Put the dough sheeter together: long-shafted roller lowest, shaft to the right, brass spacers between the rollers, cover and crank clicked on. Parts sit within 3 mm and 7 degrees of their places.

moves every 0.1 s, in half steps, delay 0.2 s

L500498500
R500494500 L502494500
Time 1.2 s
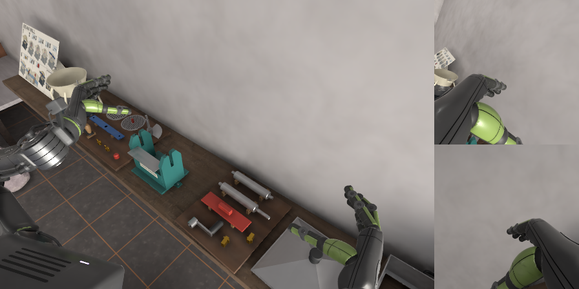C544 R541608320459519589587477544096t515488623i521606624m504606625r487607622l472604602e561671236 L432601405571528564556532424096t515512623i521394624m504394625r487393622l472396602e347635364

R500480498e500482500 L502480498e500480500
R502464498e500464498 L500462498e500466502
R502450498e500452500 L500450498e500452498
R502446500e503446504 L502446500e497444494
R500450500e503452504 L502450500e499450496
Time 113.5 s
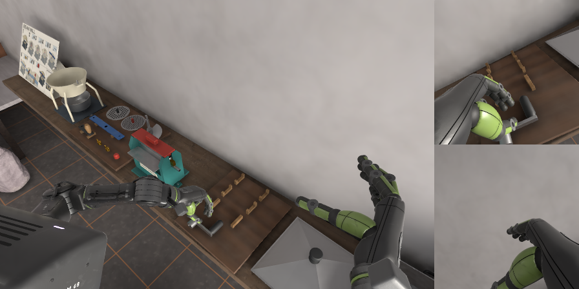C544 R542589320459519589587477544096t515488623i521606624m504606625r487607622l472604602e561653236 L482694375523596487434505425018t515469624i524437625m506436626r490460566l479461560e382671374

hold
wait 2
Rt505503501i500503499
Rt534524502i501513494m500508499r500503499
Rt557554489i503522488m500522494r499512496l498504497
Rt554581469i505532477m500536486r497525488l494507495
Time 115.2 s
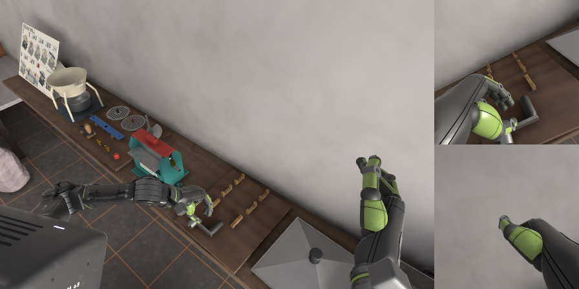C544 R542589320459519589587477544000t548578588i517575629m504566615r486571616l467579605e561653236 L482694375523596487434506425018t515469624i524437625m506436626r490460566l479461560e381671374

Rt490490496i500495498
Rt495498497i500497499m500499497r500500494l501500494
Rt498498499 L495504497
Rt498498499i500499500 L492514491
L491522487
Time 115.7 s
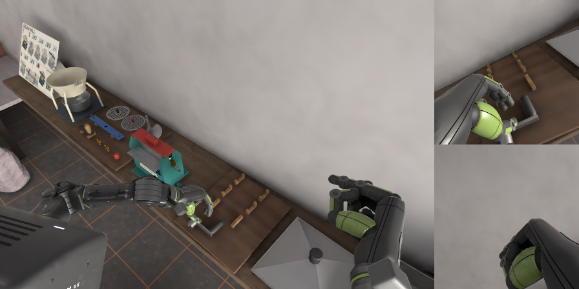C544 R542589320459519589587477544000t522546581i517549625m506544575r490540569l477538560e561653236 L482694375523596487434506425018t515469624i524437625m506436626r490460566l479461560e381671374

L491526487
L495526493
L497524494
L497520496t500498500i500501500m500502499
L498518498t501492498i500504499m500505498r500500498l500500498
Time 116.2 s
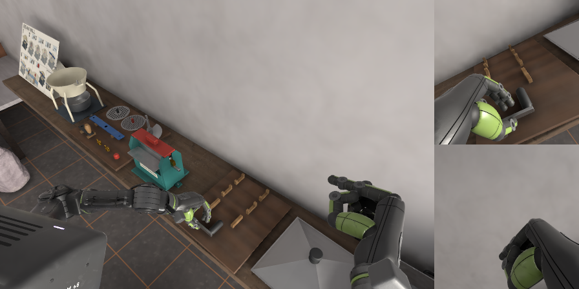C544 R542589320459519589587477544000t521545581i517548625m506543574r490540567l478539560e561653236 L480701373523596487434506425018t515469624i524437625m506436626r490460566l479461560e378673371

L500512500t501497499i500502499m500502499r500500499l501500500
Lt501491498i499505499m500505499r500500498l500500498
Lt500500501i500501500m501500500r500500501l500500501
Lt500494499i500503500m500503499r500500498l500500498
Lt501489496i499506498m500505498r500500497l501500497
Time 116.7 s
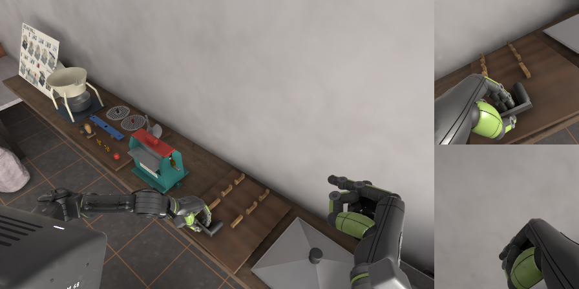C544 R542589320459519589587477544000t521545581i517548625m506543574r490540567l478539560e561653236 L480704373523596487433506426007t516463623i523441624m506441624r490460565l479461558e378674370

Lt501485494i499508497m499508497l501499497
Lr500500497l501499498
Lr500500497l500500498
Ll500500498
Li499507498r500500497l500500498
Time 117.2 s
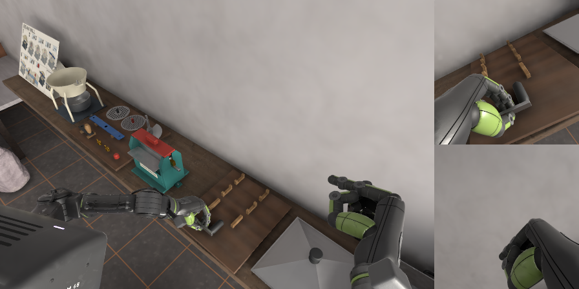C544 R542589320459519589587477544000t521545581i517548625m506543574r490540567l478539560e561653236 L480704373523596487434506426001t516459622i523443624m506443624r490460561l479460555e378674370

L498496498m500507497r500499497l500499498
L498480498
L498464500
L498456500504504499500t501487495r499499499l500499499
L498454500510508500500e503478518
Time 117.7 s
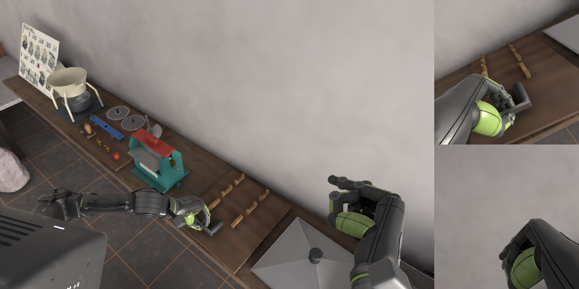C544 R542589320459519589587477544000t521545581i517548625m506543574r490540567l478539560e561653236 L480702373523596487434506425001t516459622i523443624m506443624r490459557l479459552e378673371

L496460501518512501500
L496468503525518501500i498508497r500499499
L495472505529520501500
R496502501 L495472507531522500500
R485520515495500505500 L494474509533522500500
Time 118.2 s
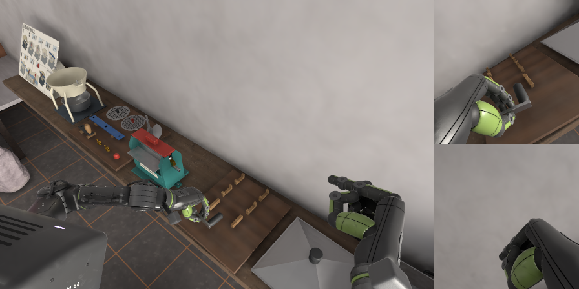C544 R542589320459519589587477544000t521545581i517548625m506543574r490540567l478539560e561653236 L480692374521598499426515435001t516460622i523443624m506443624r490458556l478458552e378668375

R472542534488498512500 L492476512533522500500
R462558548485498517500 L492478514531522500500
R460568555483498519500 L493480516531522502500
R456574557481498520500 L491482518533522502500
R456576557481496520500e483528550 L489484518533522500500
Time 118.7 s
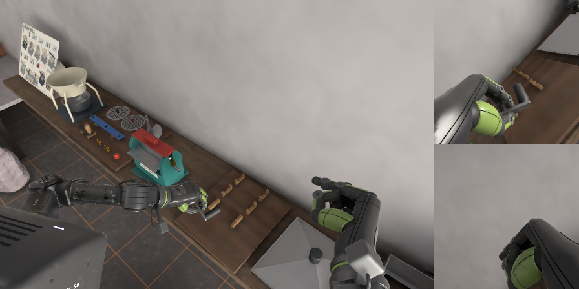C544 R535599328456522587588490547000t521545581i517548625m506543574r490540567l478539560e560656242 L478686378523595522414530458001t516460622i523443624m506444624r490458556l478458551e373662376

R456574557481496520500e480530553 L489486518531522500500
R456574557481498520500e477530551 L489488518531522500500
R454574560481498520500e475528550 L490490520531522500500
R456576559481498520500e471530548 L490494522531522500500
R456576557481496520500e466530547 L490496522533522500500
